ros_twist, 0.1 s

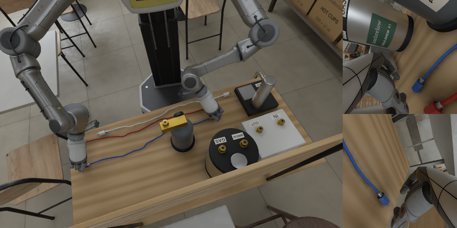R 691 -459 61, 11 -52 -85, 98 21 0, 21, tips 15 25 122, 17 77 123, 7 47 80, -11 44 71. L 540 215 61, -13 52 -84, -98 -22 1, 20, tips 15 -25 122, 17 -77 123, 7 -47 80, -11 -43 71. Base. Camera 966 5 917, -47 -1 -88, 13 99 -8

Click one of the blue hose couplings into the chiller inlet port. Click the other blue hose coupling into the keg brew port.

right_twist: {linear: {x: 0.006, y: -0.007, z: -0.048}, angular: {x: -0.16, y: -0.01, z: 0.12}}
right_gripper: {position: 0.021}
right_thumb: {thumb_x: 0.000, thumb_y: 0.000, thumb_z: 0.000}
right_index: {index_x: 0.000, index_y: 0.000, index_z: 0.000}
right_middle: {middle_x: 0.000, middle_y: 0.000, middle_z: 0.000}
right_ring: {ring_x: 0.000, ring_y: 0.000, ring_z: 0.000}
left_twist: {linear: {x: 0.000, y: 0.004, z: -0.038}, angular: {x: 0.20, y: -0.04, z: 0.00}}
left_gripper: {position: 0.021}
left_thumb: {thumb_x: 0.000, thumb_y: 0.000, thumb_z: 0.000}
left_index: {index_x: 0.000, index_y: 0.000, index_z: 0.000}
left_middle: {middle_x: 0.000, middle_y: 0.000, middle_z: 0.000}
left_ring: {ring_x: 0.000, ring_y: 0.000, ring_z: 0.000}
cmd_vel: {linear: {x: 0.000, y: 0.000}, angular: {z: 0.00}}
